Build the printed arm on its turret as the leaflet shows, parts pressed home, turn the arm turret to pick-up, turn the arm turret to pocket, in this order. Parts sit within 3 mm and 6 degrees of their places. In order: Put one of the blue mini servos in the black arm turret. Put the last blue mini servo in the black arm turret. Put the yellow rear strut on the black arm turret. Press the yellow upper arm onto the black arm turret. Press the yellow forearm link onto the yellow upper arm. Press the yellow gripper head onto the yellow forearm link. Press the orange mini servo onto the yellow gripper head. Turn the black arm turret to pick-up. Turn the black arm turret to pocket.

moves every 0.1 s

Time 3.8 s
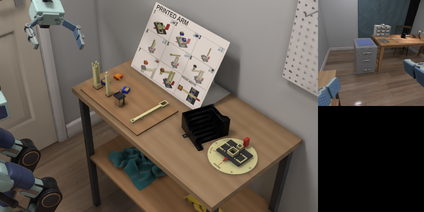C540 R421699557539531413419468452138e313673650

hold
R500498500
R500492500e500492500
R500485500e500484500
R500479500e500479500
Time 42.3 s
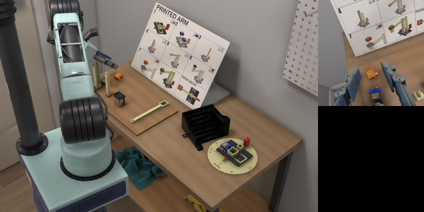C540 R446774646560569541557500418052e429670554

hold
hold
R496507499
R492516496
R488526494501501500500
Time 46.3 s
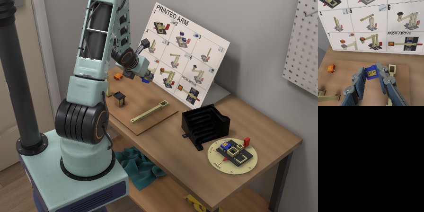C540 R486762606525577559590504457027e467630528

R524502479500490501500
R520502483500492501500e545501478
R519502483499492501500e556506471
R521501482500491501500e564511462
R522500483501491502500e563516456
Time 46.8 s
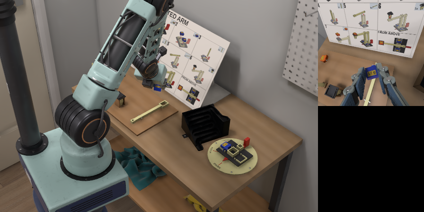C540 R497763596514577562596505472027e494632514

R522500483502491502500e557519453
R524501479502490501500e554522447
R529501475502489501500e551526438
R534502472502488501500e543528432
R537502469503486502500e533528431
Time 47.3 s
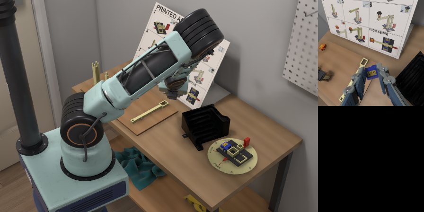C540 R513764583500576565599507492027e521643485

R539501466504485502500
R540501466505485502500
R540503465504485501500
R540503465504485502500e504512475
R539503466505486502500e503508489
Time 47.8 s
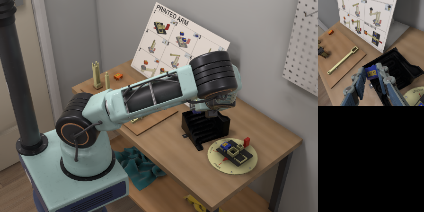C540 R535765564479571568597510521027e528654459

R540503467506486503500e505509500
R540502466506485503500e508512508
R540503466505485503500e511517514
R538504466505485503500e513523519
R539506466505485504500e516534524
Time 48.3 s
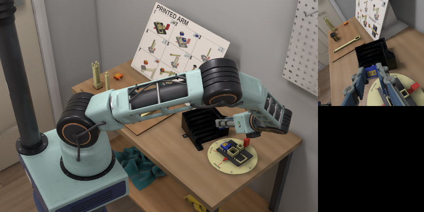C540 R557767546456562566587511548027e533662463

R537508468505485505500e517545526
R533514471505487504500e516552525
R527518476504489504500e513559523
R519525483503491503500e509563522
R508537492502494502500
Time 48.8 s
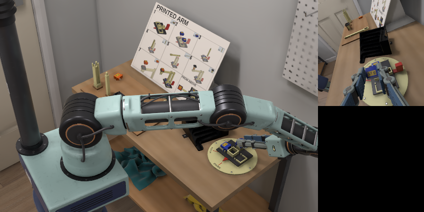C540 R572776532439553559574513566027e540691475

R501540499e500550518
R499531502500500501500e497534514
R499519502e498520506
Re500508500
hold
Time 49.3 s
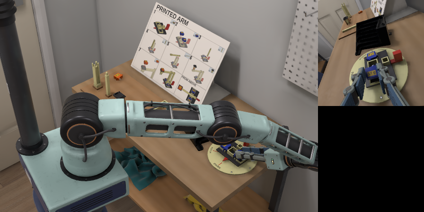C540 R572787532438552558573513567027e540708480

hold
hold
R502501500500501499500
R503502500500501498500
R502503500500501498500
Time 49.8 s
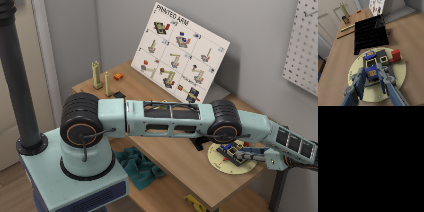C540 R572788532439553559574512566027e540707480

R501504500
R503503499
R504502499
R502503500499500497500
R500504501498500493500
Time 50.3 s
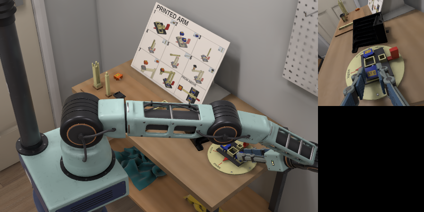C540 R573790532441556559575510566027e540707480

R498503501496501488500
R497503502495500485500
R497504501496500488500
R498505500497499493500
R499504500
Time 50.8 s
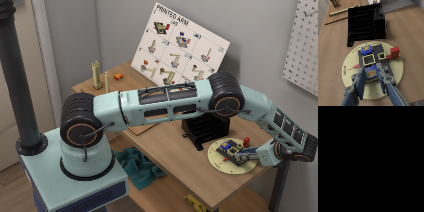C540 R571790533453569555576499565027e539686482

R499502500499500499500
hold
hold
R500502500500500500513
hold
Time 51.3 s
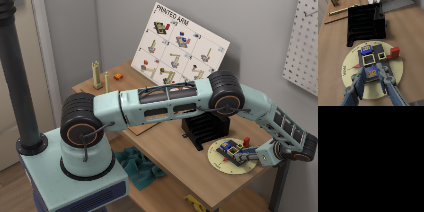C540 R571790533453569555576499565031e539685482

hold
hold
R500498500
R501488498
R502475497
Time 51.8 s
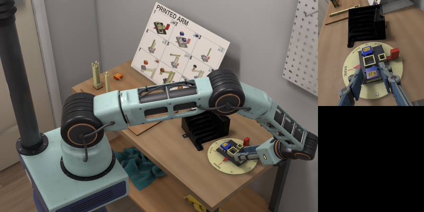C540 R572787532453569555576499565040e539683482

R499462499
R492456504
R478462515
R465474525
R457485531499499501500e484466511
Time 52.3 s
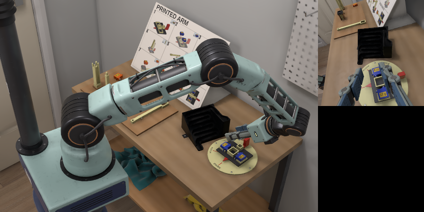C540 R560769540454569555576499565040e532663484

R456491530
R456496530
R456498531
R455499532500499500500
R456500531
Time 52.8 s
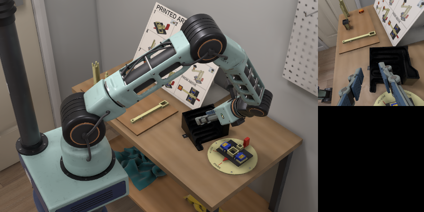C540 R536768556453570554575499566040e524650490

R456500531
R456500531
R456500530
R455500531
R456500531
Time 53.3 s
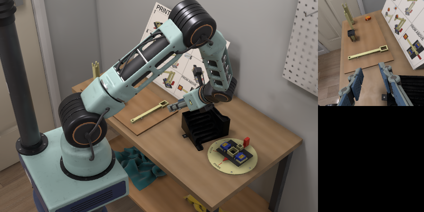C540 R512768573453570554575500566040e518645498

R455500532499499500500
R455500531
R455500531
R456500531
R456501531
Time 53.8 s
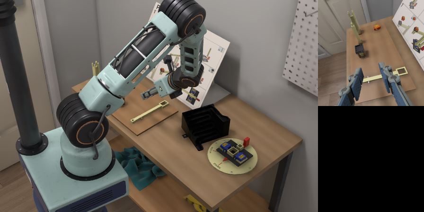C540 R487768590452570553575500567040e512644508

R456501531
R456500531
R456500531500500499500
R456500531
R457500531
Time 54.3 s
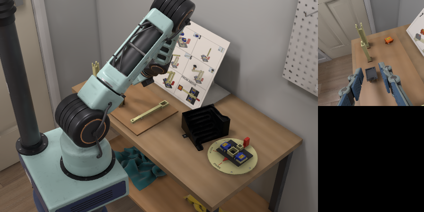C540 R463768607453571553574500567040e506647520

R461502529500500500500
R469506522
R481508516
R492505508
R498501503
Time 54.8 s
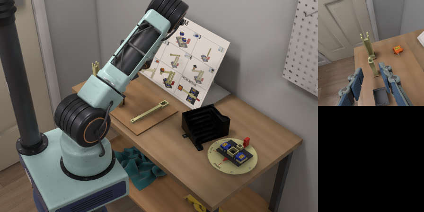C540 R451771616452571553574500567040e503652528

hold
hold
R497507505
R493514510500499500500
R491517514
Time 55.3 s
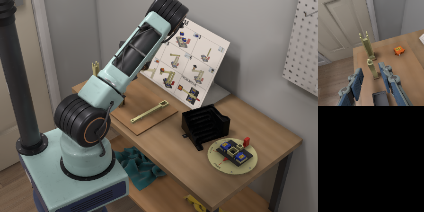C540 R449775619452570552574500567040e503656531

R491516513
R492513510501500499500
R495509507
R498504503
hold
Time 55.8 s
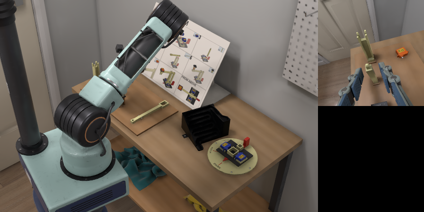C540 R446780623452570553574499568040e503663535

hold
hold
R500500501500500500460
hold
hold
hold
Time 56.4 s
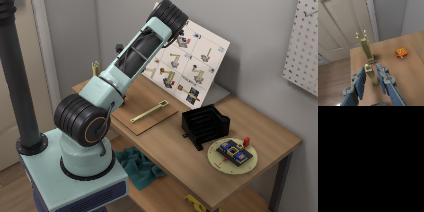C540 R446780623452570553574499568021e503663535

hold
hold
R500499500
R500494500
R500488500
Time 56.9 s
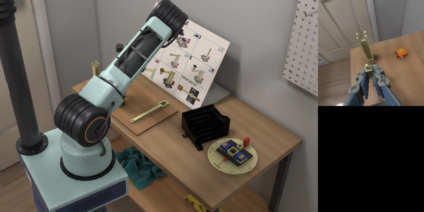C540 R446779623452570553574499568011e503662535

R500481499
R501474499499501500500
R508466495499504500500
R517462490500507500500
R528468483501511501500
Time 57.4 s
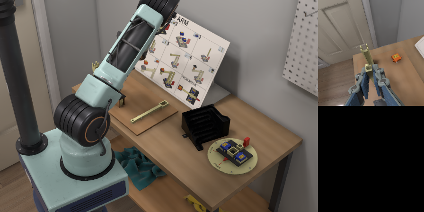C540 R450763621456571555578499563011e498647528

R537478477500514501500e518480462
R542487473500515501500e495472473
R543492473500516500500e475467484
R545495473500517499500e468470491
R548497472499517499500e468475495
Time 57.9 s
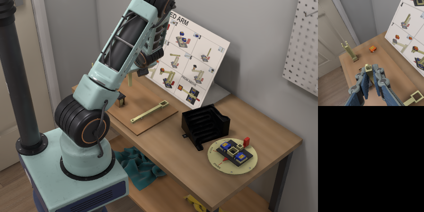C540 R472756607473570566592500538011e494632515

R548497473500517499500e476482495
R547498472500517500500e483487493
R546499472499517500500e487490494
R546499472499517499500
R546498472500517499500
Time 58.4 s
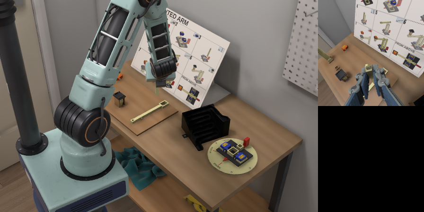C540 R498755592495570571600500508011e486625511

R546499471500517500500
R546498471500517500500
R547499471499517500500
R547499471499517500500e498498497
R546498471500517499500
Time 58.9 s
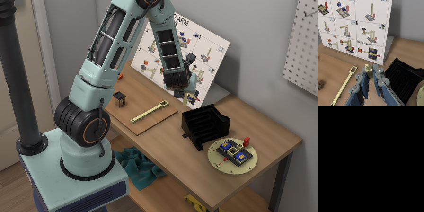C540 R523754576517571569597500476011e487623506

R545498472500517499500
R546498471499517499500
R546499471499517500500
R546499471500517500500
R547501470500517499500
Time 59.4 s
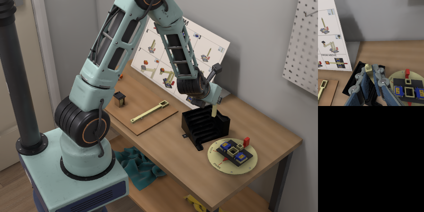C540 R548753560537571560585500448011e490624504

R546504471500517499500
R543510472500517499500e511512512
R540518474499516500500e513518519
R526530484499511499500e514527530
R511539493499507499500e513534539
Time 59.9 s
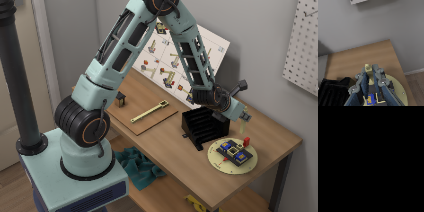C540 R569761547552571548568500426011e497632511

R502535499e509531534
R499525501e505523524
R499513499e502513513
R499504500
hold
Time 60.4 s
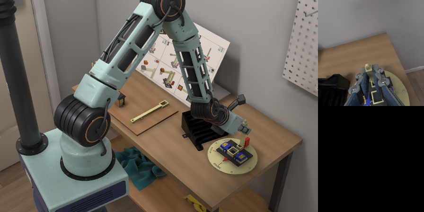C540 R570773547554570546565499424011e500642522

hold
hold
hold
R498502501501499500500
R496504503501499501500
R497505502
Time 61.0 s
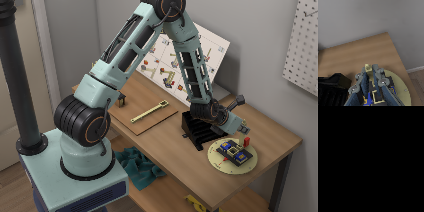C540 R569773547553570547566500425011e500643522

R499504500
R500504500500499500500
R500505500
R500507500
R500508500
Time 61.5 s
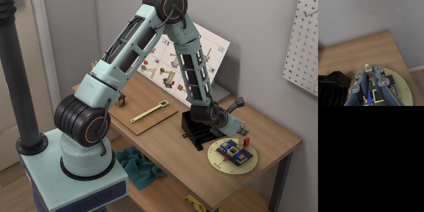C540 R569776547553571547567500425011e502645523

R500508500
R500507500
R500503500
R500500500
hold
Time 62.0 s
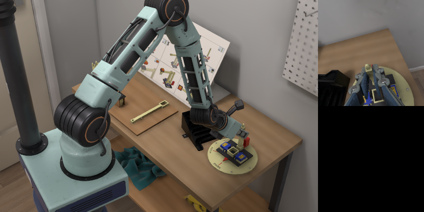C540 R569778548553570547567500426011e503647524

hold
R500500500500500500535
hold
hold
hold
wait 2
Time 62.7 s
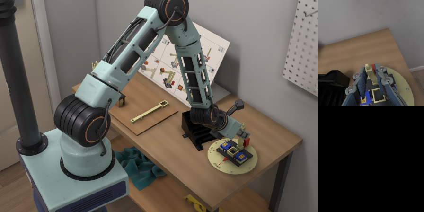C540 R569778548553571547567500426027e503647524

hold
hold
hold
hold
R499493499
R497482498
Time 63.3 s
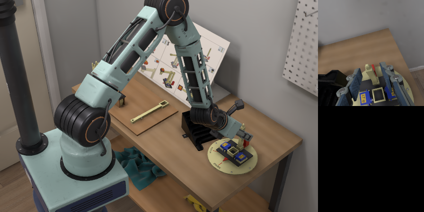C540 R569777547553571547567500426046e502646523

R495467498
R494455499
R490450504500496500500
R482454511500491500500
R472461518500487500500
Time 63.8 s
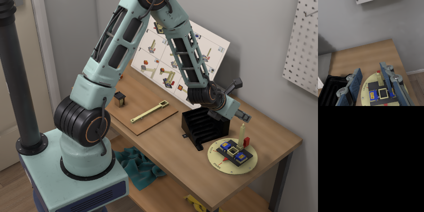C540 R563755549550570550571500430046e490627511

R464471525500484500500
R457481529501483500500
R455491531501483501500
R454498532500483501500
R454503532500483500500
